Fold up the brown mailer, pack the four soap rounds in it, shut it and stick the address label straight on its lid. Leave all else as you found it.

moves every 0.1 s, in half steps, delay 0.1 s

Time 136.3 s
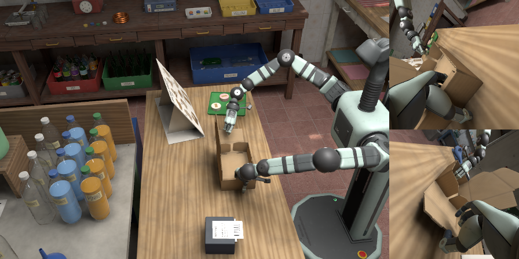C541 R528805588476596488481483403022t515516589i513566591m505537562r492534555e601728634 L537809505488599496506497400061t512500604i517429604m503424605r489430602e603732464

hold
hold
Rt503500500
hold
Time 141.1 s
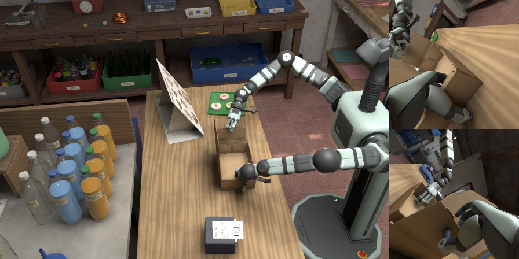C541 R529783565469580448484442420024t516514590i513566591m505536563r492534555e602732638 L537809505488599496506497400061t512499605i517429604m503424605r489430602e603732464

R493530592492500501500t498499501
R493524592496502496500
R496512586503504492500
R500514580511508491500
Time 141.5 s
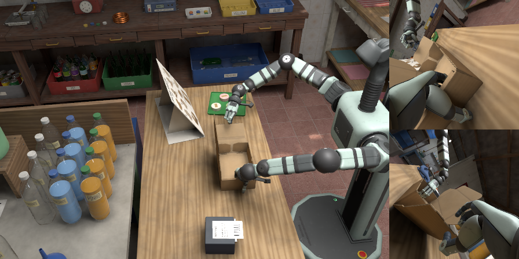C541 R528788585469577444483438424025t514513591i513566591m505536563r492534555e606740647 L537809505488599496506497400060t512499605i517429604m503424605r489430602e603732464

R506524569519510488500
R511536549523510488500
R514544527527510488500e512472501
R513548513529510489500
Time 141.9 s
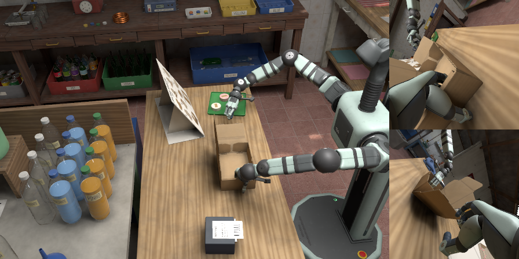C541 R530794599472586458473451417025t513513591i513566591m505536563r492534555e610737650 L537809505488599496506497400061t512499605i517429604m503424605r489430602e603732464

R511546507527510490500
R506530503517506494500
hold
hold
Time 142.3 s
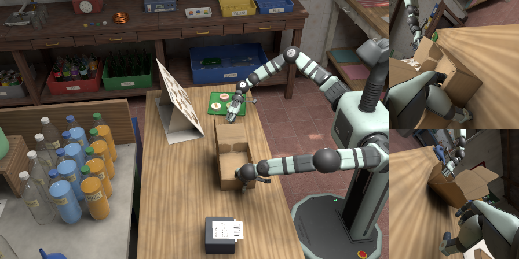C541 R533801601475593473466466413025t513513591i513566591m505536563r492534555e611732648 L537809505488599497505497400061t512499605i517429604m503424605r489430602e603732464

hold
Ri500501502
Rt500496506i500506508m500501509r500499504
Rt502488512i501514513m499511528r499501522
Rt499481512i504519511m498537540r498524543
Rt498482507i504514505m499548532r498546541
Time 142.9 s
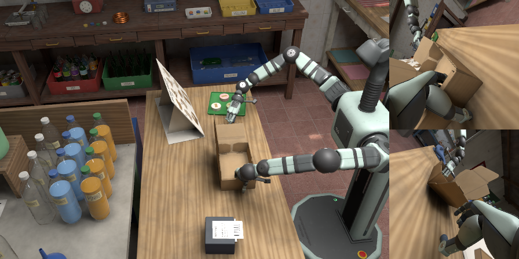C541 R533801601475593473466466413041t514505600i513577603m504540582r491532569e611732648 L537809505488599497505497400061t512499605i517429604m503424605r489430602e603732464

Rt499489501i503505501m500542514r499554523
Rt500496499i502502499m500519502
Rt500497499m500509499
Rr500506499
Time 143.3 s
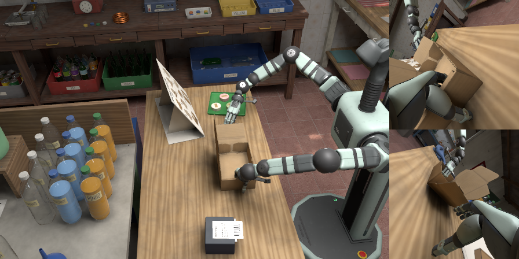C541 R533801601475593473466466413080t513491604i517587605m503586606r490587603e611732648 L537809505488599497505497400061t512499605i517429604m503424605r489430602e603732464

Ri500503499
hold
hold
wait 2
R511496487496500502500t500503501i500499500m500498500r500498500
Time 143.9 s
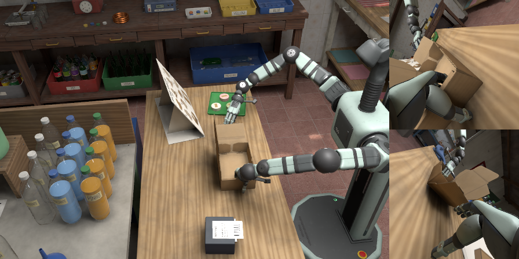C541 R533801601475593473466466413080t512489603i518588605m503590605r490590602e611732648 L537809505488599497505497400061t512499605i517429604m503424605r489430602e603732464

R521490474491500505500t500505501i500498500
R521488468487502507500t500505501i500499500m500499500r500496500
R515494463485502507500t500511502i500498500m500498500r500495500
R510498459483504506500t500502500i500503499r500499500
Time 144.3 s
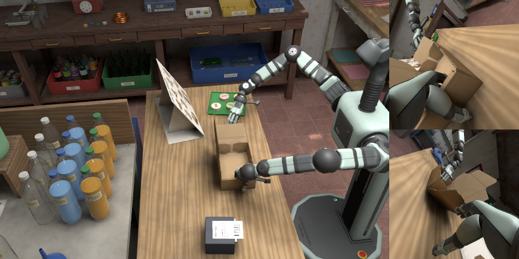C541 R536800596472591468466460415079t512493604i517583606m503588605r490588602e613732650 L537809505488599497505497400061t512499605i517429604m503424605r489430602e603732464

R504500456481504506500t500501500i500500499m500495500r500498500
R498496456481498506500i500501499m500495500r500498500
R496494455481492508500i500501499r500497500
R494492455481490508500i500503498
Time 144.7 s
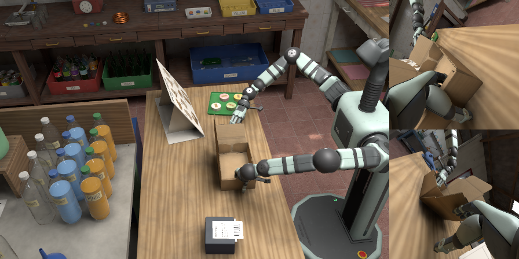C541 R537799587467584457468447421072t513497604i517580607m503583605r490584602e613736651 L537809505488599497506497400061t512499605i517429604m503424605r489430602e603732464

R494490457481490506500
R492488459481490506500t500503501i500505499m500499500
R490488461481492506500t500512501i500502499m500496500r500498500
R489494463484490504500t501527500i500493501m500492500
